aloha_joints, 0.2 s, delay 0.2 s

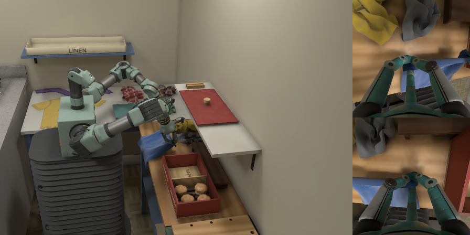R joints 125 16 -124 109 -105 62 13, 525 -35 98, 37 9 -92, -45 -85 -26, 0, tips 0 -5 148, 5 3 148, -6 7 149. L joints 111 47 -106 117 -114 71 -8, 525 161 99, 37 -25 -89, 41 -82 41, 0, tips 0 4 147, 6 -4 148, -7 -6 148. Torso joints 207. Base. Camera 127 -1621 1156, 22 85 -49, 97 -22 4
[1.930, 0.817, -1.856, 2.035, -1.996, 1.248, -0.139, 0.00, 0.000, 0.004, 0.147, 0.006, -0.004, 0.148, -0.007, -0.006, 0.148, 2.174, 0.275, -2.158, 1.905, -1.824, 1.079, 0.235, 0.00, 0.000, -0.005, 0.148, 0.005, 0.003, 0.148, -0.006, 0.007, 0.149, 0.207, 0.000, 0.000, 0.000]

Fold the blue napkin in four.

[1.922, 0.809, -1.853, 2.007, -1.998, 1.235, -0.152, 0.22, 0.000, -0.020, 0.132, -0.022, 0.013, 0.124, 0.022, 0.013, 0.124, 2.168, 0.269, -2.161, 1.875, -1.826, 1.079, 0.219, 0.24, 0.000, 0.020, 0.131, -0.024, -0.014, 0.123, 0.024, -0.014, 0.123, 0.207, 0.000, 0.000, 0.000]
